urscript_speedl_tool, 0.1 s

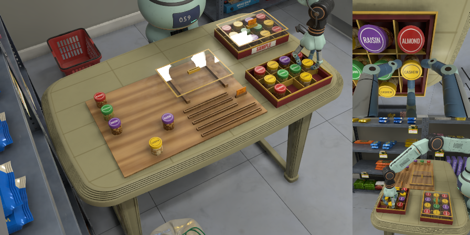R 481 992 1204, -1 100 0, 100 1 -3, 47, tips 0 -32 146, 28 16 146, -28 16 146. Base. Camera 1048, -5 73 68, 100 6 0

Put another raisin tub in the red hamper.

speedl(in_tool([0.001, 0.000, -0.017, 0.00, 0.00, 0.00]), a=5)
rq_move(166)
set_thumb([0.000, 0.000, 0.000])
set_index([0.000, 0.000, 0.000])
set_middle([0.000, 0.000, 0.000])
set_base([0.000, 0.000, 0.00])
